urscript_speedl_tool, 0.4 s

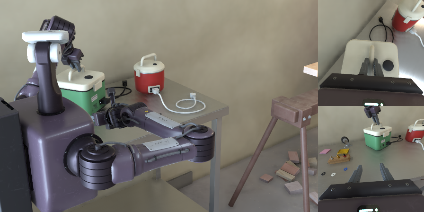R -235 777 1677, -45 37 81, 87 0 49, 52. L -382 728 2086, 19 84 51, 92 3 -39, 15. Camera 929, -1 40 92, 100 2 0

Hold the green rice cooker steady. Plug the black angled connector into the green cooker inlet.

speedl(in_tool([0.000, -0.001, -0.001, 0.00, 0.00, 0.00]), a=5) # right
rq_move(133) # right
speedl(in_tool([-0.007, 0.000, 0.013, -0.01, -0.01, 0.01]), a=5) # left
rq_move(149) # left
